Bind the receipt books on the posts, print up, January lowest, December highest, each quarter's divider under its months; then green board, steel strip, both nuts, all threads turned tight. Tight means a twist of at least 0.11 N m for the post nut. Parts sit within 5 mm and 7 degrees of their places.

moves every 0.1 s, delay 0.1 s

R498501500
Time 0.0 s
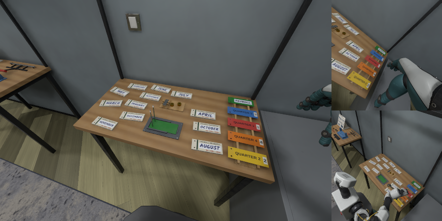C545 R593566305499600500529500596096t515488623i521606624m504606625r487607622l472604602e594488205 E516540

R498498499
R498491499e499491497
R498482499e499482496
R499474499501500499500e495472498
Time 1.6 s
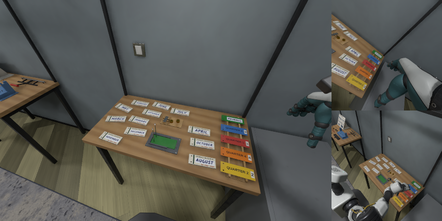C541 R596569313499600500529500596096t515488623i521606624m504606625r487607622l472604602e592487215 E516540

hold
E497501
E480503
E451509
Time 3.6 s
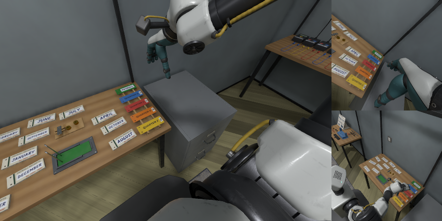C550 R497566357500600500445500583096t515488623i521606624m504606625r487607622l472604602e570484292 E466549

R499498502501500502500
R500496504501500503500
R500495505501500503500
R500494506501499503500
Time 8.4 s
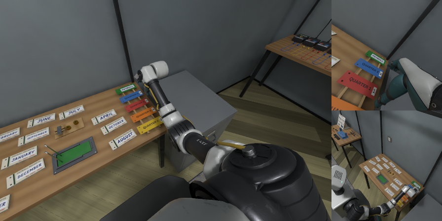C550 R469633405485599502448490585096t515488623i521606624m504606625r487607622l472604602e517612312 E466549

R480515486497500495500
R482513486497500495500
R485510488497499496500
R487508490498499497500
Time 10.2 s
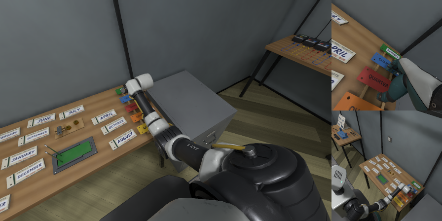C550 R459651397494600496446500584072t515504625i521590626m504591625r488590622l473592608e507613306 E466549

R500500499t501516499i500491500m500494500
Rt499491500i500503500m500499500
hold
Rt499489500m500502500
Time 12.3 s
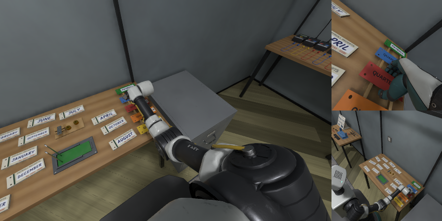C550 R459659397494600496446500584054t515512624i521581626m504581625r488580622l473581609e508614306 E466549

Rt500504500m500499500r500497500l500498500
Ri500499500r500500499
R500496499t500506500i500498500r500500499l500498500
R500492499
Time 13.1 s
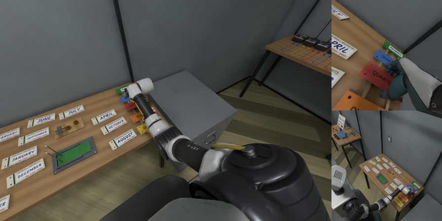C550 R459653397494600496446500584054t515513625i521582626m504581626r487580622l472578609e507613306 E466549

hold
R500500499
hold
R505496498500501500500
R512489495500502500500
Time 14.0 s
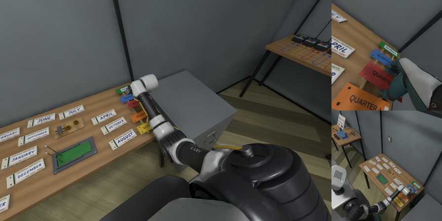C550 R470644394494600497450500587053t515513625i521582626m504581626r487580622l472578609e517619304 E466549

R543470485499505499500
R543470485499505500500
R544470485499506500500
R544470485499506499500
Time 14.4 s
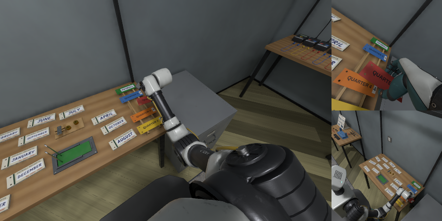C550 R487632388494600496456501590053t515513625i521582626m504581626r487580622l472578609e532622303 E466549

R539473487500505499500
R531478489500504499500
R520486492
R508494496
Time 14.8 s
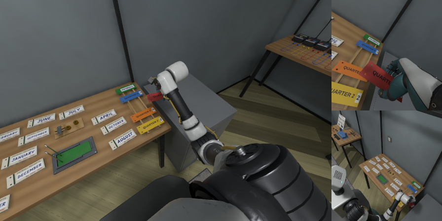C550 R501622383495600497463501593053t515513625i521582626m504581626r487580622l472578609e546620305 E466549

R502499498499500500500
Rt499504499m500499499
hold
hold
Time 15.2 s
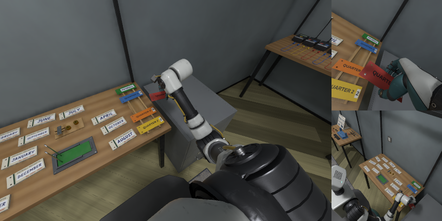C550 R502621383495600496463502593053t515513624i521582626m504581625r487580622l472578609e548619306 E466549

hold
B500502501
B501510504
B501520509
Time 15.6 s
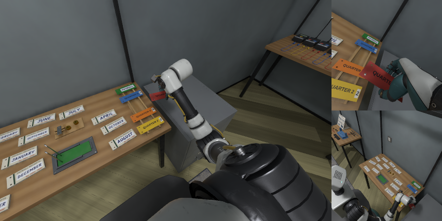C550 R502622383494600496463502593054t515513624i521582626m504581625r487580622l472578609e546619305 E466549

B502531513
B502542518
B502551521
B502558525
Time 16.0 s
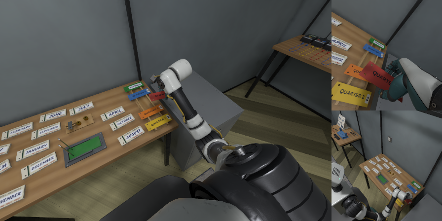C550 R502621382494600496463502593054t515513624i521582626m504581625r487580622l472578609e543620304 E466549

B503563527
B503568529
B503570530
B502570531
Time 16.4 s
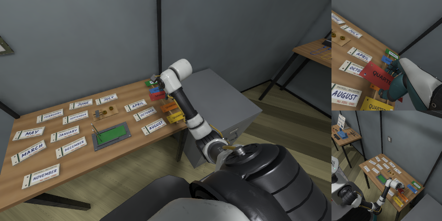C550 R502621382495600496463502593054t515513624i521582626m504581625r487580622l472578609e543620304 E466549

B502568530
B502567528
B503561526
B502555524
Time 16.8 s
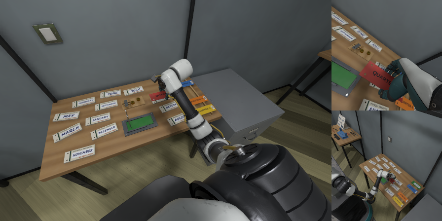C550 R503621383495600496463502593054t515513624i521582626m504581625r487580622l472578609e545619305 E466549

B502546520
B502537516
B502527512
B501516507
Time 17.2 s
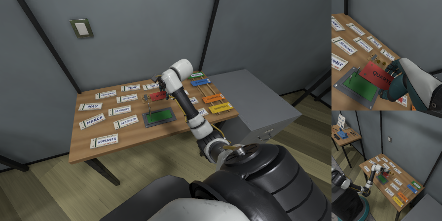C550 R503621383495600496463502593054t515513624i521582626m504581625r487580622l472578609e549619306 E466549

hold
Rt501504500r500499499
hold
hold
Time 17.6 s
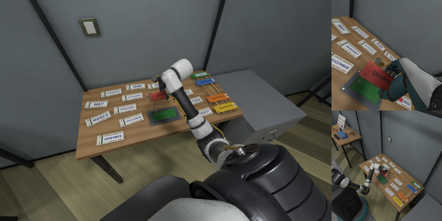C550 R503622383495600496463502593054t515513624i521582626m504581625r487580622l472578609e549619306 E466549

hold
R496499497
hold
hold
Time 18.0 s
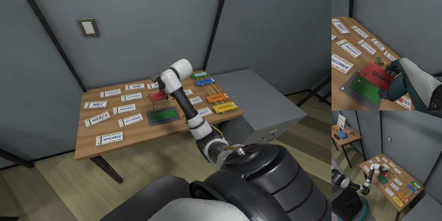C550 R502621383495600496463502593053t515513624i521582626m504581625r487580621l472578609e548620306 E466549

hold
R508504496500501500500
R516508493
R520512491500502500500
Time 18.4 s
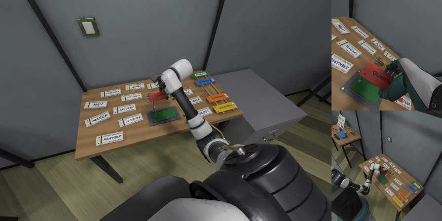C550 R504622382495600496463502593053t515513624i521582626m504581625r487580621l472578609e553619304 E466549

R517514492500502500500
R509510495
R502504498
Rt499504500
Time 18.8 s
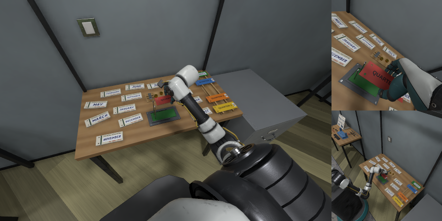C550 R510627380495600496465502594053t515513624i521582626m504581625r487580621l472578609e561619302 E466549

hold
hold
hold
R494501498500500501500
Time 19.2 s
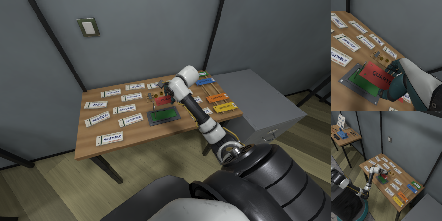C550 R510627380495600496465502594054t515513624i521582626m504581625r487580621l472578609e561619302 E466549

R488503497500500502500
R484503497500500502500
R485504497500500502500
R491504498
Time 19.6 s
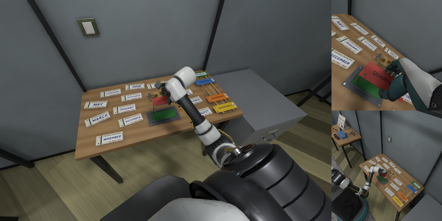C550 R505628379492600496465501594054t515513624i521582626m504581625r487580621l472578609e554621301 E466549

R497506499
R500507499
R500507499
R499505498
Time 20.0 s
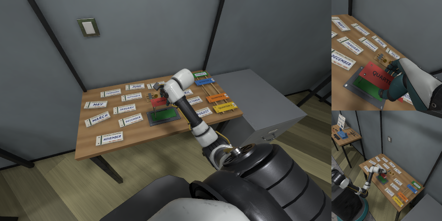C550 R504630379491600496465501594054t515513624i521582626m504581625r487580621l472578609e553622299 E466549

hold
hold
hold
R500506499
R500511499500501500500
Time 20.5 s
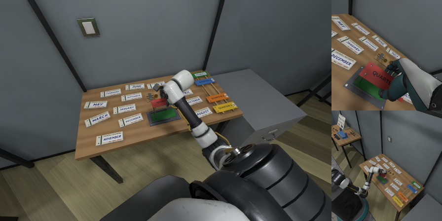C550 R504631379491600496465501594054t515513624i521582626m504581625r487580621l472578609e553623299 E466549

R500510499
hold
hold
hold
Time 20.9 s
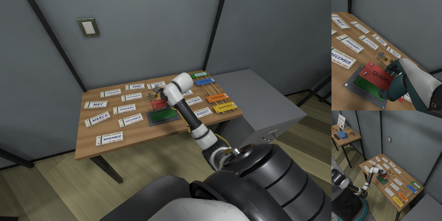C550 R504633379491600496466501594054t515513624i521582626m504581625r487580621l472578609e553623298 E466549

R499508499
R499516499
R499523499
R499525499
R500527499
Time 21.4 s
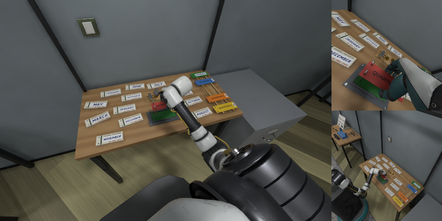C550 R504640379491600496466501594054t515513624i521582626m504581625r487580621l472578609e553625294 E466549

R500526499500500499500
R500526499
R499525499
R499522499
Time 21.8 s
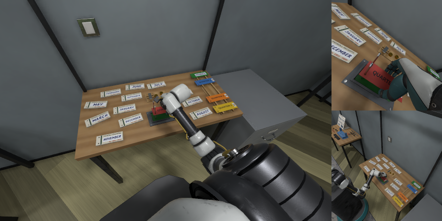C550 R504650379492600495466502594054t515513624i521582626m504581625r487580621l472578609e551627291 E466549

R499518499t500503500m500499500
R500511499t500501500i500499500
R500506499t500499500i500501500m500501500r500501500l500501500
Rt500497500i500504500m500503500r500504500l500504500
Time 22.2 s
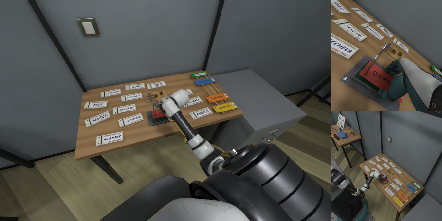C550 R504656379492600495466502594054t515512624i521582626m504581625r487580621l472578609e551628289 E466549

Rt500495500i500506500m500506500r500506500l500506500
R499500499t500493500i500506500m500506500r500508500l501510500
Ri500503500
Rt500497500l501504500
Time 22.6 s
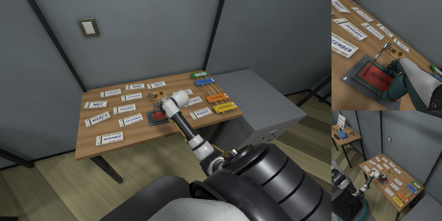C550 R504657379492600495466502594066t515507624i521588626m504587625r487587621l473587609e551628289 E466549

R499494499m500501500l500501500
R499484499l499501500
R497470500500501500500
R494458500500501499500l500501500
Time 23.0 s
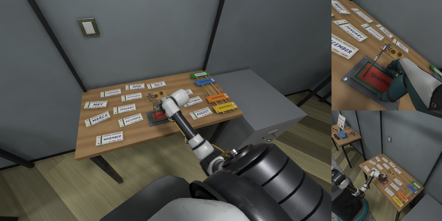C550 R504653379492600495466502594069t514505624i521588626m504588625r487589621l472590609e551627291 E466549

R491450501501501499500
R488448501501501499500
R480454502501501498500
R467463504501501498500
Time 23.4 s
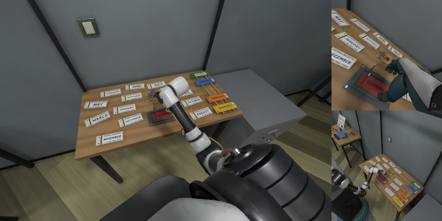C550 R500633380493600497468501595069t514505624i521588626m504588625r487589621l473590609e542625298 E466549

R456478505500501498500
R449489507500502499500
R447500507501502499500
R447508507501501499500
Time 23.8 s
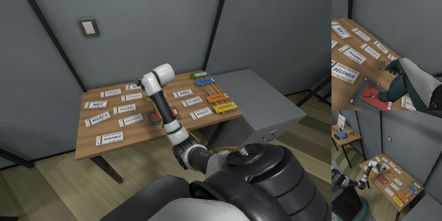C550 R483625383495600497470501595069t514505624i521588626m504588625r487589621l473590609e516621300 E466549

R450516506501501498500
R454524506502501498500
R457532505502501499500
R460536505502501499500
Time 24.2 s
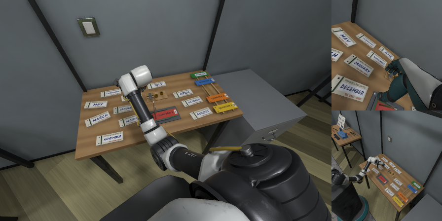C550 R463632386498600498471501596069t514505624i521588626m504588625r487589621l473590609e501616297 E466549

R465534504
R473529503501501500500
R484518502
R492509500
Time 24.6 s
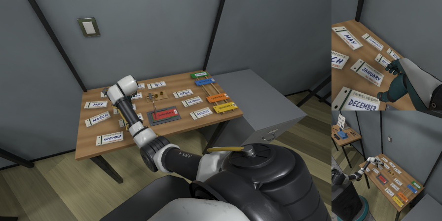C550 R451644389499600499472501596069t514505624i521588626m504588625r487589621l473590609e495613297 E466549

hold
hold
hold
Ri500501500
Rt500496500i501506500m500503500r500493499l500499500
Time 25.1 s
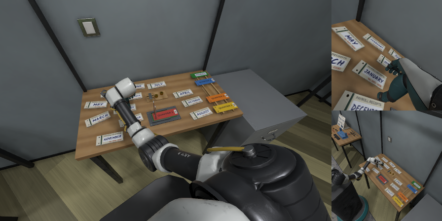C550 R449645389498600499472500596069t514505624i521588626m504588625r487589621l473590609e495613297 E466549

Rt500490500i501510500m501509501r501470490l502482502
Rt501485500i502515499m502514501r502454466l506457489
Rt501487499i502509499m502515500r502461450l506452463
Ri501507498r501482458l503471449
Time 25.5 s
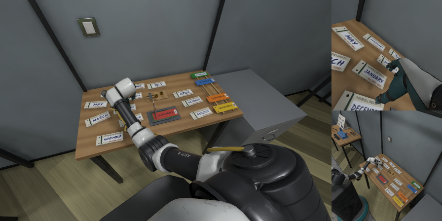C550 R450645389498600499472500596096t515490624i523604625m506602626r489543589l479544599e495613297 E466549

Rr501497478
Rl500502486
Rr501500498l501500498
R497502499t499516501i501491500m500488500l500501497
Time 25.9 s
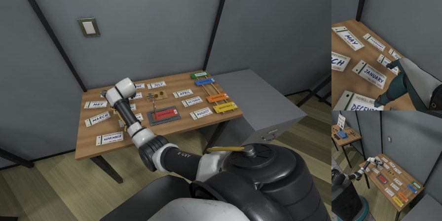C550 R450645389498600499472500596096t516488623i523602626m506606625r490540567l479538562e495613297 E466549

R492506500r500500499
R484511501501501499500t500514501m500489500l500501498
R477516503t500504500i500492499m500489500
R477518502501501499500t500504500i500497500m500495500
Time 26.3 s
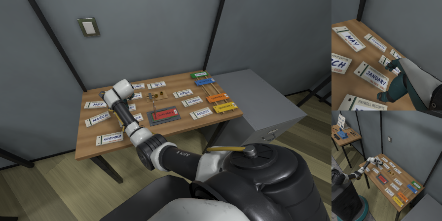C550 R444649390499600500473500596073t515504625i524591626m506592626r490540566l479539560e492610298 E466549

R484518501i500496500m500495500
R493513500t500504500i499500500m501500500r500500499
Rt500503500i500499500m500499500r500500498l500500498
R500501499t500501500m500499500r500500499l500500499
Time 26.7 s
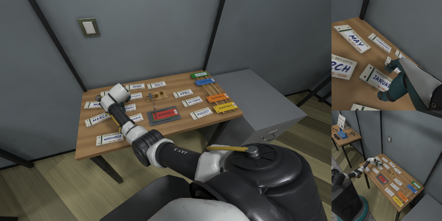C550 R440654391500600500474500596065t515508624i523588626m506588626r490540566l479539559e490607299 E466549

Rt500503500i500499500m500498500r500501498l500500499
Rt500501500i500500499m500499500r500500501l500500501
Rt500499500i500499500m500499500
hold
R500502499t500498500
R499508501i500499500
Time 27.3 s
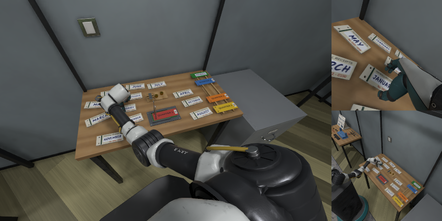C550 R440655390500600500474499596064t515508624i524587626m506587626r490540566l478539559e490607299 E466549

R498515502
R499517502
R499516500t500505500i500496500m500495500
R499510499i500495500
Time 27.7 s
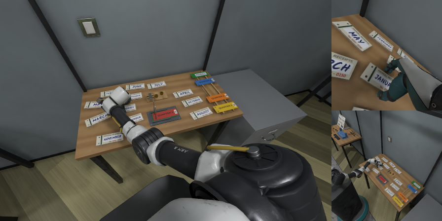C550 R440661391500600500474500596062t515508624i524585625m506586626r490540566l478539559e490606301 E466549

R499505498m500495500
R500504498t500504500i500495500m500495500
Ri500495500m500495500
Rt501504500m500495500
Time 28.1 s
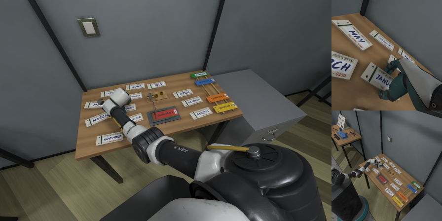C550 R439661392500600501474499596055t514511625i524580626m506580625r490540566l478539559e490606302 E466549

Rt501503500i500499500m500499500
Rt501508499i500499499m500498499r500501498l501500498
Rt501510499i500498499r500500497
R500500498i500497499m500497499l501500497
R500495498i500496500m500496500r500500497
